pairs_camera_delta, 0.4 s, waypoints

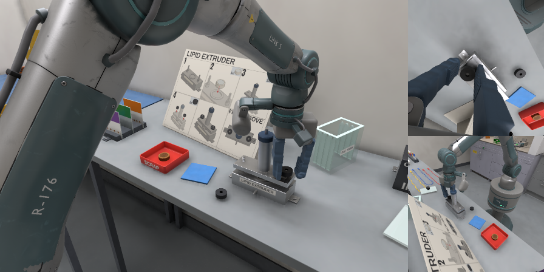R 181 86 661, 3 88 48, -100 -1 9, 34. Camera 473, -4 -88 -47

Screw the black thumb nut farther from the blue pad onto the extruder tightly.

position x=+9 y=+5 z=-11 rotation rx=-1.8 ry=-46.6 rz=-25.3 grip=+9
